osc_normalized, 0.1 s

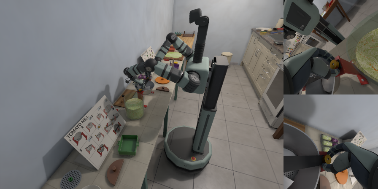R 498 -119 944, 0 0 -100, 72 -70 0, 30, tips 13 18 104, 20 60 105, 5 60 105, -8 34 54. L 497 110 944, 0 -1 -100, 95 30 -1, 30, tips 12 -18 104, 20 -60 105, 5 -60 106, -8 -34 53. Base. Camera 67 1083 1629, 32 -75 -57, -93 -36 -5

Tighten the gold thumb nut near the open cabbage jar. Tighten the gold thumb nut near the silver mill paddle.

[0.000, 0.000, 0.000, -0.004, 0.004, 0.336, 0.26, 0.000, 0.000, 0.000, 0.000, 0.000, 0.000, 0.000, 0.000, 0.000, 0.000, 0.000, 0.000, 0.001, 0.002, 0.002, 0.001, 0.001, 0.329, 0.26, 0.000, 0.000, 0.000, 0.000, 0.000, 0.000, 0.000, 0.000, 0.000, 0.000, 0.000, 0.000, 0.000, 0.000, 0.000]
